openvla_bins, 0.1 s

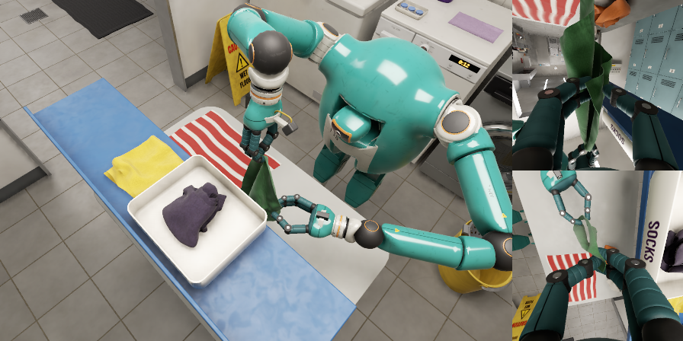R 7 -37 714, -7 70 71, -69 48 -54, 0, tips 0 -3 143, 12 3 146, -12 1 145. L 60 107 862, -94 -22 26, -33 79 -52, 14, tips 0 16 146, 12 -15 147, -12 -15 147. Base. Camera 1809, 2 -55 -83

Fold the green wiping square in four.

128 128 128 128 128 128 1 128 128 128 128 128 128 128 128 128 128 128 128 128 128 128 10 128 126 128 128 130 128 128 130 128 128 128 128
